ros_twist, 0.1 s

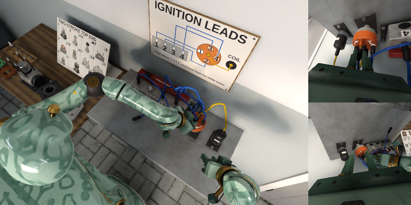R 432 -338 210, 42 48 -77, -41 86 31, 34. L 563 -210 152, 57 -35 -74, 52 86 0, 15. Base. Camera 166 -280 948, 41 30 -86, 57 -82 -1

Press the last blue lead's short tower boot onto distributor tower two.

right_twist: {linear: {x: 0.000, y: 0.000, z: 0.000}, angular: {x: 0.00, y: 0.00, z: 0.00}}
right_gripper: {position: 0.034}
left_twist: {linear: {x: -0.002, y: 0.003, z: -0.041}, angular: {x: 0.00, y: 0.00, z: 0.00}}
left_gripper: {position: 0.000}
cmd_vel: {linear: {x: 0.000, y: 0.000}, angular: {z: 0.00}}
